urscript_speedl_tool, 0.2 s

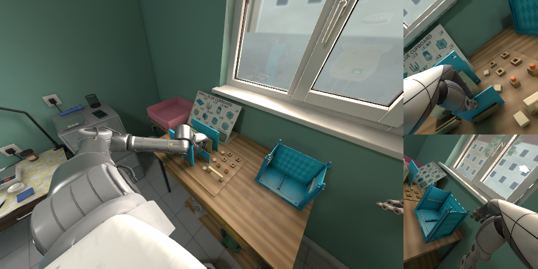R 535 439 118, 5 91 42, 11 -42 90, 104, tips 9 -10 133, 25 112 135, 6 113 135, -11 113 131. L 4 605 585, 5 100 6, -69 8 -71, 0, tips 17 -43 135, 17 -59 136, 7 -47 80, -11 -43 71. Base. Head 42 39. Camera 701, 0 64 77, 100 0 0

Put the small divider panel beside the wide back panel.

speedl(in_tool([0.000, 0.000, 0.000, 0.00, 0.00, 0.00]), a=5) # right
rq_move(0) # right
set_thumb([0.000, 0.000, 0.000]) # right
set_index([0.000, 0.000, 0.000]) # right
set_middle([0.000, 0.000, 0.000]) # right
set_ring([0.000, 0.000, 0.000]) # right
speedl(in_tool([0.000, 0.000, 0.000, 0.00, 0.00, 0.00]), a=5) # left
rq_move(255) # left
set_thumb([0.004, -0.066, -0.032]) # left
set_index([0.014, 0.066, -0.032]) # left
set_middle([0.002, 0.001, -0.014]) # left
set_ring([0.000, 0.000, -0.013]) # left
set_base([0.000, 0.000, 0.00])
set_head([0.00, 0.00])
